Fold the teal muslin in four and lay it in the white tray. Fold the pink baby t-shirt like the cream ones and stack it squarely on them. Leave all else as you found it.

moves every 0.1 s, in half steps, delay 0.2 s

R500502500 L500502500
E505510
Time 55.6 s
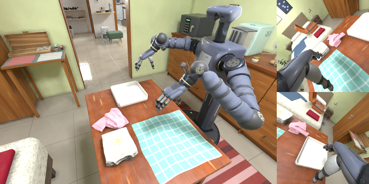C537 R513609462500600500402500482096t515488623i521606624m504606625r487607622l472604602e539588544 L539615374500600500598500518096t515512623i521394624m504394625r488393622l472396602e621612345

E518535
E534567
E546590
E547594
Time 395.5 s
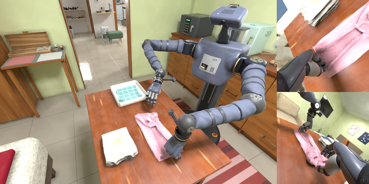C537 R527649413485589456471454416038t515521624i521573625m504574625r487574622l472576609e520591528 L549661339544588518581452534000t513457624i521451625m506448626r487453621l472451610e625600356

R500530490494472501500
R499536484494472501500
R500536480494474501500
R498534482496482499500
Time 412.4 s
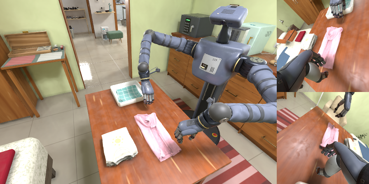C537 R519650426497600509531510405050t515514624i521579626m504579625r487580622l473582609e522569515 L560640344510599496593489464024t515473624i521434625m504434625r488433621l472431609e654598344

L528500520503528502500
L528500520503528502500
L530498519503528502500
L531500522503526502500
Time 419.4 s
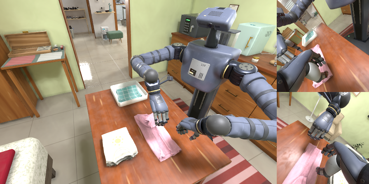C537 R525630360500600500537500407050t515514624i521579626m504579625r487580622l473582609e493598456 L558639342500600500537500407024t515473624i521434625m504434625r488433621l472431609e640601319

hold
hold
hold
hold
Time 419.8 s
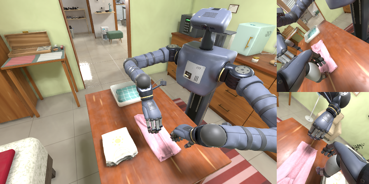C537 R520630354500600500539500408050t515514624i521579626m504579625r487580622l473582609e488598451 L553639336500600500539500408024t515473624i521434625m504434625r488433621l472431609e637601316

hold
hold
hold
hold
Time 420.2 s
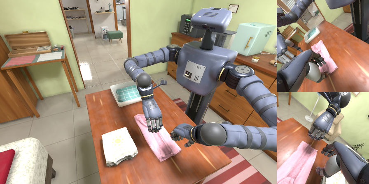C537 R520630355500600500538500408050t515514624i521579626m504579625r487580622l473582609e488598451 L553639336500600500538500408024t515473624i521434625m504434625r488433621l472431609e637601316

hold
hold
R500504510498502499500t500494500i500507500m500507500r500507500l500507500 L500504500t500507500i500493500m500493500r500493500l500493500 B500500500
R497506523494502498500t500492500i500508500m500508500r500508500l500508500 L500506503t500512500i500488500m500488500r500489500l501490500
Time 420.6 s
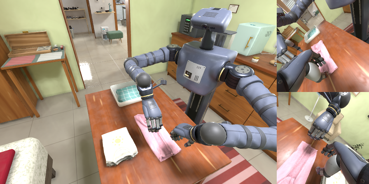C537 R520630355500600500538500408050t515514624i521579626m504579625r487580622l473582609e488598452 L553639337500600500538500408024t515473624i521434625m504434625r488433621l472431609e637601316

R495508536491504498500 L499508504r500490500
R495512546490506497500 L499510504502500501500r500494500l500494500
R496516552488506496500 L499514504
R495520556486506495500 L500516503503500500500
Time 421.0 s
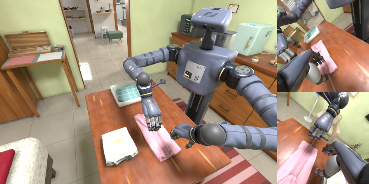C537 R520631360501600495536495407065t515507624i521587626m504587625r487587622l473588609e485601461 L553640337499600500538500408046t515483624i521423625m504423625r488423622l473421609e637602316

R495522556486508495500 L499518504
R495524556486508495500 L499518504
R496524555486506495500 L501520506502500501500
R498526556486506495500 L500520503
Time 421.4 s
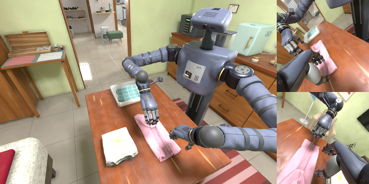C537 R518634371504599485531484406066t515506624i521587626m504587625r487587622l473588610e482607477 L553643338499600502538502408048t515484624i521422625m504422625r488421622l472419609e637603316

R499526557486508495500 L500522503502500501500
R498528559485508496500 L500522503
R497530560485508496500e515510589 L499524504503500500500
R498534562484508495500e521508591 L500524503
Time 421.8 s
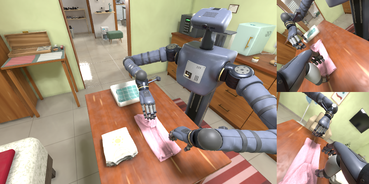C537 R518639383507596474525473407066t515506624i521587626m504587625r487587622l473588610e484613495 L553647339499600503538503408048t515484624i521422625m504422625r488421622l472419609e637605317

R500538556484508495500e526510585 L500528503502500501500
R500542546485508496500 L500530503502500501500
R501544528487506497500 L499536502502500501500
R503548512491504498500 L499540502502500501500
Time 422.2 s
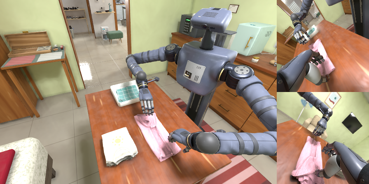C537 R517646395508592462518462409066t515506624i521587626m504587625r487587622l473588610e489615513 L553652340498600505538505408048t515484624i521422625m504422625r488421622l472419609e637607317

R502548504 L500540500
R502546501 L500538500
R500536500 L502532501
R500526500 L502522501
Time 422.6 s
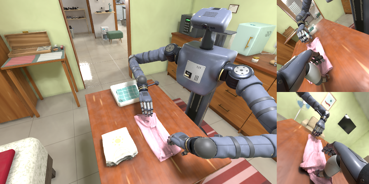C537 R518655398507590457515457411066t515506624i521587626m504587625r487587622l473588610e492620517 L552660340498600505538506408048t515484624i521422625m504422625r488421622l472419609e637610318

R500514500 L500512500
hold
hold
hold
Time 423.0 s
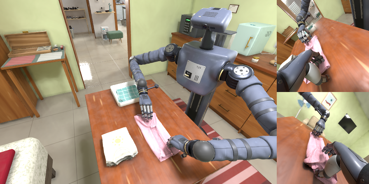C537 R518660398507590457515457411066t515506624i521587626m504587625r487587622l473588610e492621517 L553663340498600505538506408048t515484624i521422625m504422625r488421622l472419609e637611318

R500504500 L500502500
R501506498 L500504500
R501508498
R500508497 L500504500
R500508497 L500504500
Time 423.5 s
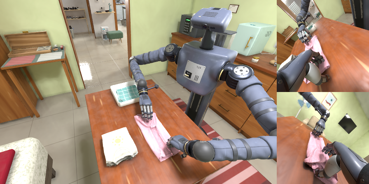C537 R518660397507590458515457411066t515506624i521587626m504587625r487587622l473588610e492622517 L553664340498600505538506408048t515484624i521422625m504422625r488421622l472419609e637612318

R502508497 L500506500
R502508497
R500510497
L500504500
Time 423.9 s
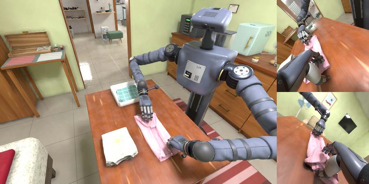C537 R518661397507590458516457411065t515507624i521587626m504587625r487587622l473588610e493622516 L553664340498600505538506408048t515484624i521422625m504422625r488421622l472419609e637612318

L500506500
R500508500
Rt500498501 L498504499
L498504499
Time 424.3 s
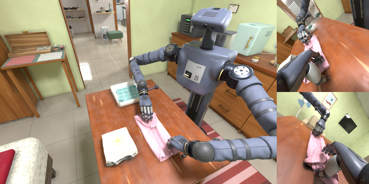C537 R518661397507590458516457411065t515507624i521587626m504587625r487587622l473588610e492622516 L553664340498600505538506408048t515484624i521422625m504422625r488421622l472419609e637612318

hold
R498510499t501497500
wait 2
L500504500
L500506500
hold
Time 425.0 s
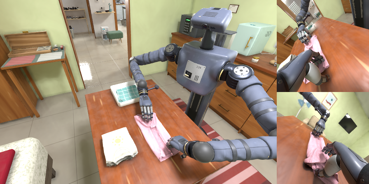C537 R518661397507590458516457411065t515507625i521587626m504587625r487587622l473588610e492622516 L553665340498600505538506408048t515484624i521422625m504422625r488421622l472419609e637612318

Rt500497499 L498506499m500499501
L498508499
R500510500
Rt500496500
hold
Lt499501501
hold
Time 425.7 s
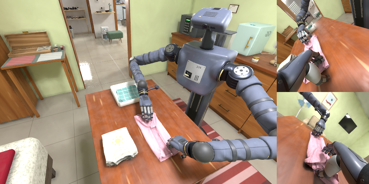C537 R518661397507590458516457411065t515507624i521587626m504587625r487587622l473588610e492623516 L552665340498600505538506408047t516484625i521422625m504422626r488421622l472419609e637612318

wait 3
L499508502t499495500i500505500m500505500r500505500l500506500
L498508503
L498508503498500499500i500505500m500506500r500505500l500506500
L496508505t500494499i500505500m500506500r500505500l500506500
Rt501496501 L498508506498500499500t500494499i500505500m500505500r500505500l500505500
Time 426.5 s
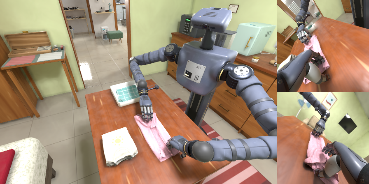C537 R518661397507590458516457411065t515507624i521587626m504587625r487587622l473588610e492623516 L552665340498600504538505408041t515482625i521427625m504426625r488426622l472425609e637612318

L499508504t500495500i500505500m500505500r500505500l500505500
Rt501495500 L499508502t500496500i500505500m500505500r500505500l500505500
L499508502t500496500i500505500m500505500r500505500l500505500
L498508503t500495500i500505500m500504500r500505500l500505500
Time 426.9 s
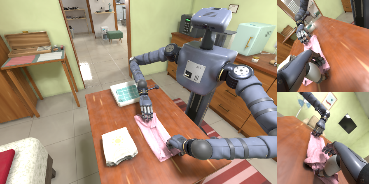C537 R518661397507590458516457411065t515507625i521587626m504587625r487587622l473588610e492622516 L552665342498600504538504408028t515475625i521433625m504432625r488432622l472432609e636612318

Li500505500m500504500r500505500l500505500
L499508502t500495500i500505500m500504501r500505500l500505500
L498508503t500495500i500505500r500505500l500505500
Lt500495500i500506500m500504501r500505500l500505500
